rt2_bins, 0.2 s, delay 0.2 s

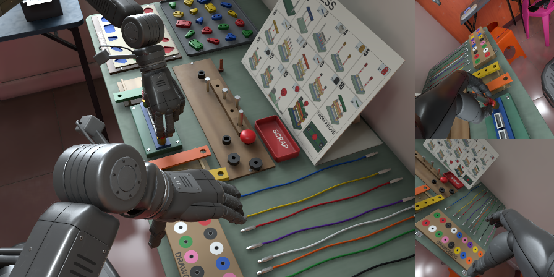R 438 -256 246, 0 0 -100, 97 25 0, 96, tips 15 -12 123, 21 106 124, 4 106 125, -13 107 122, -28 104 102. L 452 108 71, -3 -1 -100, -18 98 0, 16, tips 15 -31 125, 24 -61 125, 6 -62 125, -10 -43 56, -22 -42 51. Camera 377 -574 784, 18 64 -74, 96 -28 -1

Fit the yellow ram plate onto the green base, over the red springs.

0 128 128 128 128 128 128 0 128 128 128 128 128 128 128 128 128 128 128 128 128 128 128 128 128 128 128 128 128 153 128 133 128 128 123 128 128 123 128 128 129 132 128 129 132
